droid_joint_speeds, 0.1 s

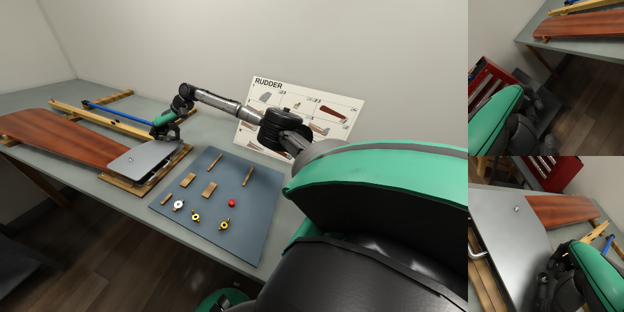R joints 79 45 -67 60 100 -62 -46, 648 -265 43, 2 1 -100, 61 79 2, 15, tips 17 25 107, 17 67 108, 6 43 74, -10 41 66, -21 39 59. L joints 94 74 -77 120 67 -72 48, 505 266 151, 0 -1 -100, -100 1 0, 28, tips 16 -17 107, 16 -76 108, 6 -43 74, -10 -40 66, -22 -39 60. Torso joints 239. Base. Head -46 36. Camera 117 -63 439, 48 -58 -66, -71 -70 9

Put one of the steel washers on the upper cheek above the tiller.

[-0.01, 0.09, 0.02, 0.11, 0.01, -0.01, 0.02, 0.86, 0.000, 0.000, 0.000, 0.000, 0.000, 0.000, 0.000, 0.000, 0.000, 0.000, 0.000, 0.000, 0.000, 0.000, 0.000, 0.00, 0.01, 0.00, 0.02, 0.00, -0.01, 0.01, 0.71, 0.000, 0.000, 0.000, 0.000, 0.000, 0.000, 0.000, 0.000, 0.000, 0.000, 0.000, 0.000, 0.000, 0.000, 0.000, 0.000, 0.000, 0.000, 0.00, 0.00, 0.00]
